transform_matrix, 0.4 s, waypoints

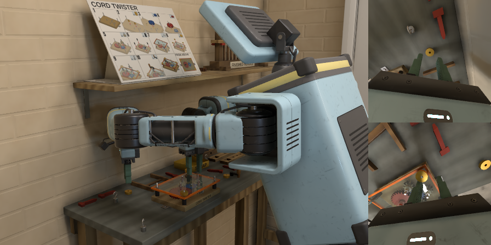R 463 -45 66, 0 -1 -100, -26 -97 1, 36. L 609 164 65, 0 0 -100, 79 -61 0, 36. Base. Camera -363 1039 540, 61 -76 -21, -78 -63 -1
right matrix: 0.966 -0.259 -0.003 0.463 -0.259 -0.966 -0.006 -0.045 -0.002 0.006 -1.000 0.066; gripper: 0.036
left matrix: 0.607 0.795 0.003 0.609 0.795 -0.607 0.001 0.164 0.003 0.002 -1.000 0.065; gripper: 0.036
base: 0.000 0.000 0.000

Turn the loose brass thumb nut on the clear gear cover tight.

right matrix: 0.965 -0.263 0.003 0.499 -0.263 -0.965 -0.001 -0.053 0.004 0.001 -1.000 0.066
left matrix: 0.607 0.795 0.003 0.610 0.795 -0.607 0.001 0.164 0.003 0.001 -1.000 0.064
